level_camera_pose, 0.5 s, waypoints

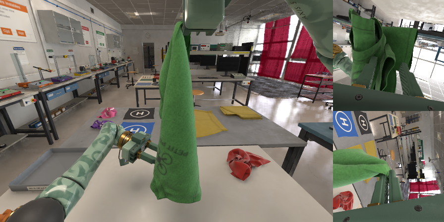R 44 -55 341, -6 30 95, -1 -95 30, 4. L -14 318 380, 90 20 -38, 39 0 92, 42. Base. Head -3 22. Camera 563, 0 38 93, 100 0 0
R511486335494530595499405530004 L496579345590520462539500592042 B500500500 E500500

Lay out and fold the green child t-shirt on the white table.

R511486335494530595499405530006 L501581344590520462538500592039 E500501
